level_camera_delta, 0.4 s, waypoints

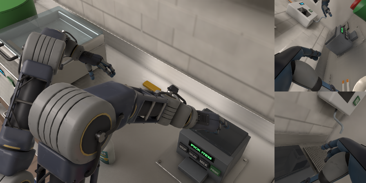R 216 645 501, 29 90 31, 95 -24 -21, 61, tips 13 -11 103, 13 89 103, 5 37 62, -9 34 55. L -148 698 802, 42 90 -14, -85 44 28, 81, tips 13 11 103, 20 -89 104, 5 -90 106, -9 -34 56. Camera 922, -1 70 71, 100 1 0

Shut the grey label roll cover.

R495494494500500500499t500500500i500499500m500500499r500500500 L500500500t500500500i500500500m500500500r500500500
